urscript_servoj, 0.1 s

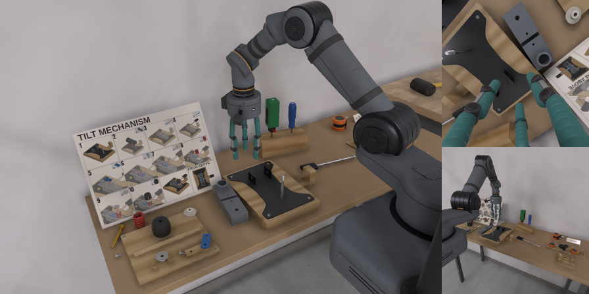R joints 9 -24 42 88 -16 59 -1, 615 84 158, -1 0 -100, -1 100 0, 56. Torso joints 827. Base. Camera -222 582 772, 77 -38 -52, -47 -88 -5
servoj([0.1582, -0.4240, 0.7262, 1.5409, -0.2795, 1.0378, -0.0174])
rq_move(142)
set_torso([0.827])
set_base([0.000, 0.000, 0.0000])

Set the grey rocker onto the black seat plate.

servoj([0.0758, -0.4132, 0.8366, 1.4303, -0.2719, 1.0263, 0.0540])
